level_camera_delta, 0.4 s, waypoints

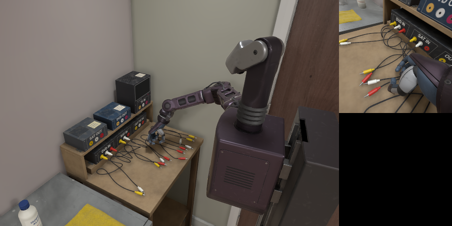R -38 758 956, 22 88 -42, -96 26 4, 10, tips 14 23 90, 14 56 91, 5 36 62, -8 33 55, -18 33 50. Base. Camera 1619, 1 51 86, 100 -3 0

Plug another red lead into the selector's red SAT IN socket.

R551504482500403506501t500500500i500500500m500500500r499500499l500501499 B500500500
